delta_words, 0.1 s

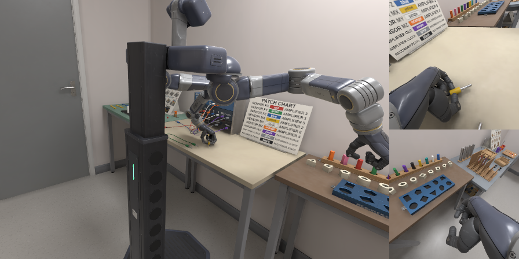R 510 248 553, 2 90 44, 90 18 -40, 10, tips 17 29 106, 18 65 108, 6 43 74, -10 40 66, -21 39 59. L 119 491 1220, 2 91 -41, -100 0 -5, 0, tips 18 -37 105, 18 -59 107, 6 -44 64, -10 -41 58, -21 -40 52. Base. Camera 496, 2 30 95, 100 -6 0

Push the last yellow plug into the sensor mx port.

R right 0 close 1t500500500i500500500m500500500r500500499l499500500 L left 1 up 41 tipaway 0t501487492i503514492m500499498r500499498l500500499 B500500500
